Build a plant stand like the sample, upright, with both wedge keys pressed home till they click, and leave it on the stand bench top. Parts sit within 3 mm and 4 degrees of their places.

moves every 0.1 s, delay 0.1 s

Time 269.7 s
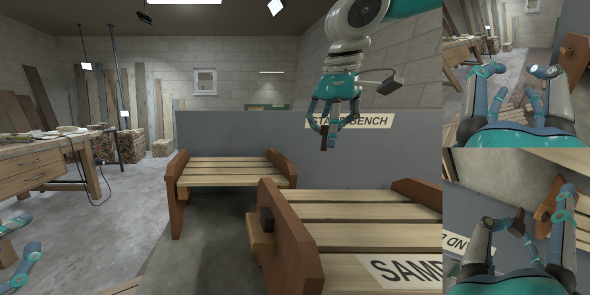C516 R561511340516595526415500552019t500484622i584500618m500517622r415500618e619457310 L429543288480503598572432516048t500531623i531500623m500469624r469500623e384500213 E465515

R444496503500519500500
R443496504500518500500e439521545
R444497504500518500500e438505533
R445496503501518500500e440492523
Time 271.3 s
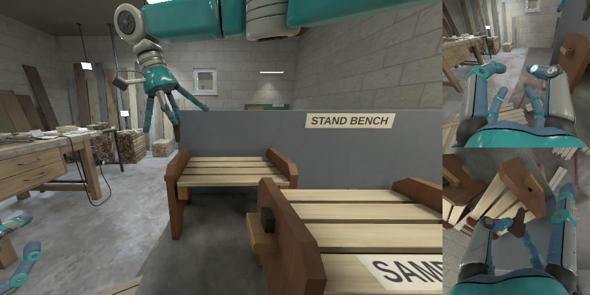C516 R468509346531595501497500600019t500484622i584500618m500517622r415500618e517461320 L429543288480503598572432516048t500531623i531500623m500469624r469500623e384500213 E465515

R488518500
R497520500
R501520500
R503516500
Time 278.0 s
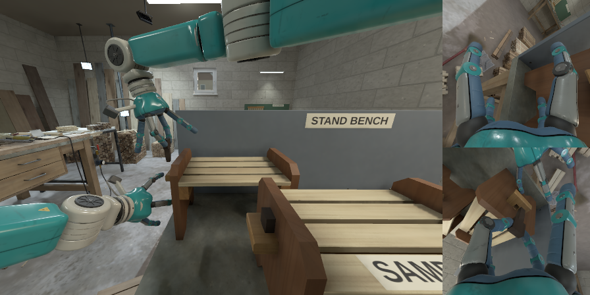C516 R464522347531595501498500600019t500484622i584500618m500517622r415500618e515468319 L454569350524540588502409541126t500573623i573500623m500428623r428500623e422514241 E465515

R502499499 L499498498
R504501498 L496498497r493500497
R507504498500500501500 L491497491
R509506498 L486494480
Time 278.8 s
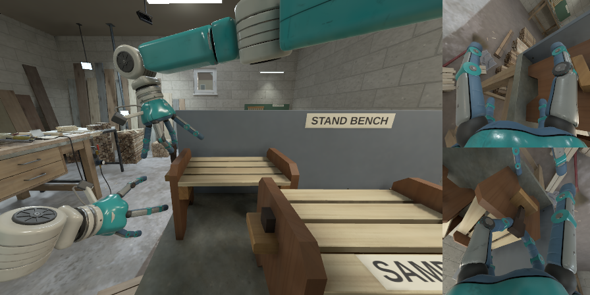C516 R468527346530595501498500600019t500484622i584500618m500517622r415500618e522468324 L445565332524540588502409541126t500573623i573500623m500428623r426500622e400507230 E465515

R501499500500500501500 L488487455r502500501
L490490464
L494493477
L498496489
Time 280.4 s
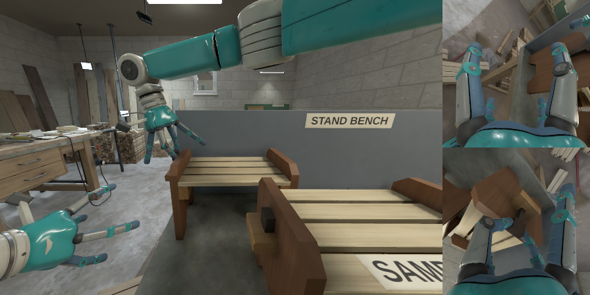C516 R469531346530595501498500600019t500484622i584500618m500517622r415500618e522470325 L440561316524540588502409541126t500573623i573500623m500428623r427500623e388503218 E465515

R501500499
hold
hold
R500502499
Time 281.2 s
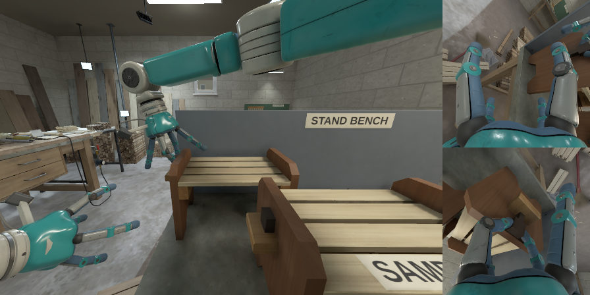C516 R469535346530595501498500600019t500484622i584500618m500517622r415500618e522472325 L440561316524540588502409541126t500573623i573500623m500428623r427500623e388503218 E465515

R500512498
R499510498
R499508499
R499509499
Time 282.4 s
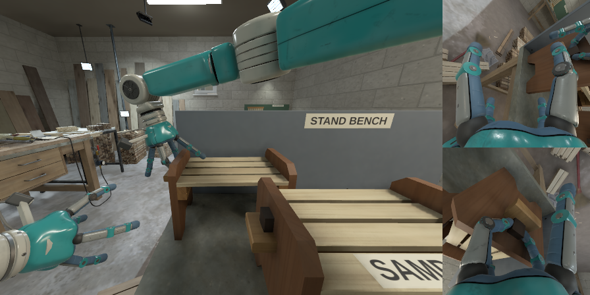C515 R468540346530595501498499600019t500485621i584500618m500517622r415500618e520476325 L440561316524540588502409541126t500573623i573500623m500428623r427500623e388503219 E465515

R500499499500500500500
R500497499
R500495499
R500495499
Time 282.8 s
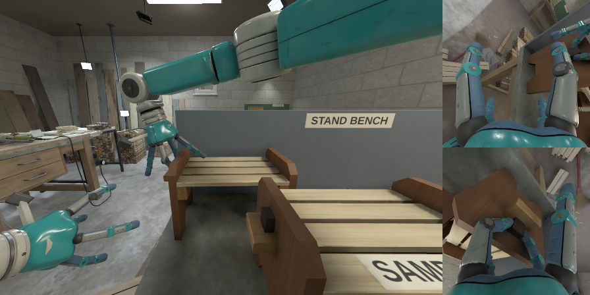C516 R469539346530595501498500600019t500484621i584500618m500517622r415500618e521475324 L440561316524540588502409541126t500573623i573500623m500428623r427500623e388503218 E465515

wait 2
Rt500512494m500482491
R501498499t500501500m500499500
Rt500499500m500501500
R500499499t500498499m500502499
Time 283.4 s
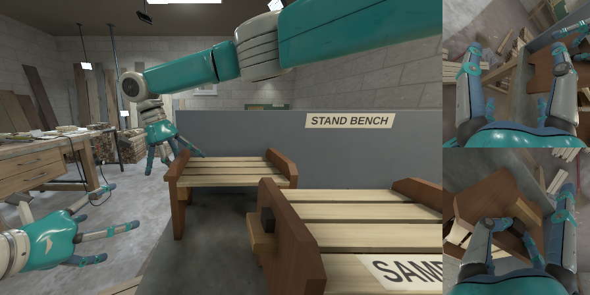C516 R469539346530595501498499600023t500483622i584500618m500519623r415500618e521475325 L440560316524540588502409541126t500573623i573500623m500428623r427500623e388503218 E465515

R500498499t500497499m500503499
R500496499t500492500i503500498m500508500r497500498
R499488499t500484501i505500496m500516500r493500495
R498481499t500485501i509500493m500514501r493500494
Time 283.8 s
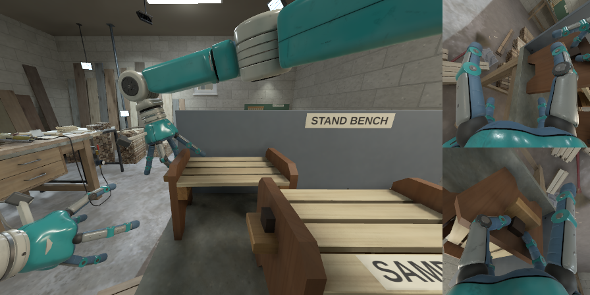C516 R468537345530595501498500600039t500474622i586500617m500526623r413500616e521474324 L440561316524540588502409541126t500573623i573500623m500428623r427500623e388503218 E465515

R497475499t500490501r493500495
R499473497r494500495e500482498
R507471493r494500495e509479504
R516470489m500501500r495500495
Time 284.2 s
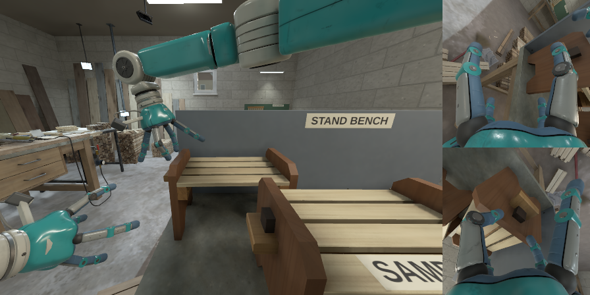C516 R469526344530595501498499600058t500464623i591500613m500536623r407500611e522467324 L440561316524540588502409541126t500573623i573500623m500428623r427500623e388503218 E465515

R524471485i503500497
R528471483i503500497
R527473483r497500497
R524477485
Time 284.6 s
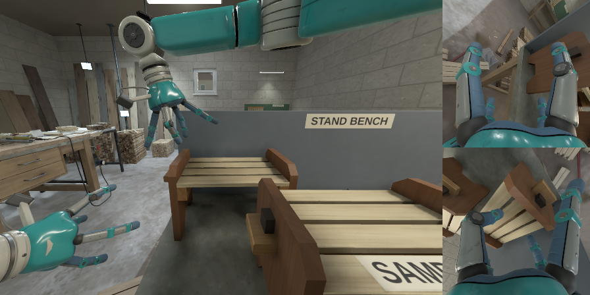C516 R479514338530595502498499600059t500464623i591500613m500536623r407500611e535459330 L440561316524540588502409541126t500573623i573500623m500428623r427500623e388503218 E465515

R516484490i503500497r497500497
R508491494r497500497
R503496497
hold
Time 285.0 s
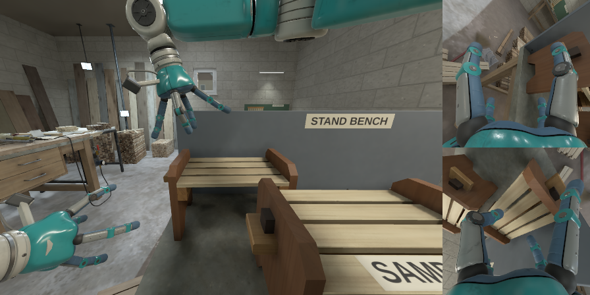C516 R484510335530595501498499600059t500464623i590500614m500536623r407500612e540456330 L440561316524540588502409541126t500573623i573500623m500428623r427500623e388503218 E465515

hold
hold
hold
hold
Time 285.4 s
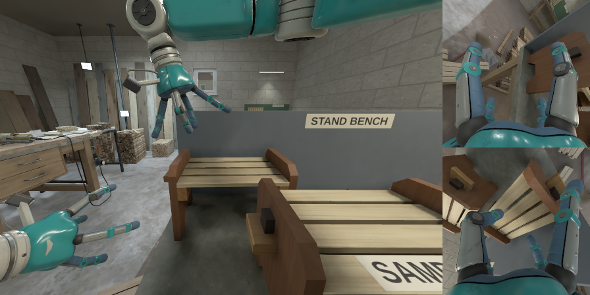C516 R484510335530595501498499600059t500464623i590500614m500536623r408500612e540456330 L440561316524540588502409541126t500573623i573500623m500428623r427500623e388503218 E465515

hold
hold
hold
hold
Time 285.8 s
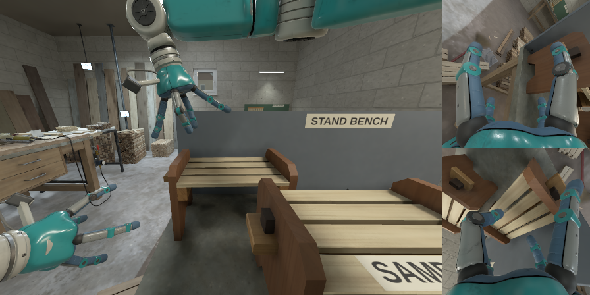C516 R484510335530595501498499600059t500464623i590500614m500536623r408500612e540456330 L440561316524540588502409541126t500573623i573500623m500428623r427500623e388503218 E465515

done
